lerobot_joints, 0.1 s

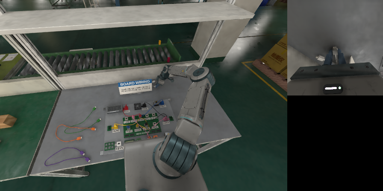R joints 42 78 49 72 140 -47 116, 689 -101 20, 12 32 -94, -93 38 0, 16. Torso joints 598. Base. Camera -3 138 802, 60 -10 -79, -16 -99 0
{"j1.pos": 41.7, "j2.pos": 77.9, "j3.pos": 49.3, "j4.pos": 71.6, "j5.pos": 139.8, "j6.pos": -46.7, "j7.pos": 115.7, "grip.pos": 15, "t1.pos": 597.7, "forward.pos": 0.0, "left.pos": 0.0, "turn_left.pos": 0.0}

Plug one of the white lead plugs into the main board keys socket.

{"j1.pos": 42.6, "j2.pos": 76.9, "j3.pos": 49.5, "j4.pos": 72.5, "j5.pos": 140.2, "j6.pos": -47.0, "j7.pos": 116.0, "grip.pos": 0, "t1.pos": 597.7, "forward.pos": 0.0, "left.pos": 0.0, "turn_left.pos": 0.0}
